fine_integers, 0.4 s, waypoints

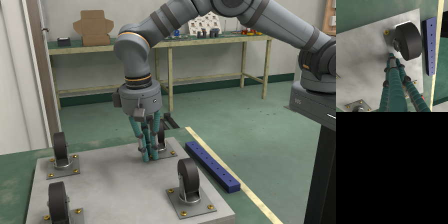R 608 -35 826, -9 -4 -99, -88 -47 10, 14. Base. Camera 754 652 1215, -26 -90 -36, -96 29 -2
60834,-3474,82638,26220,-15768,-950,1443,0,0,0

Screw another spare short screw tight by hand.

60981,-3989,82632,20465,-22928,-1097,0,3,-7,-4
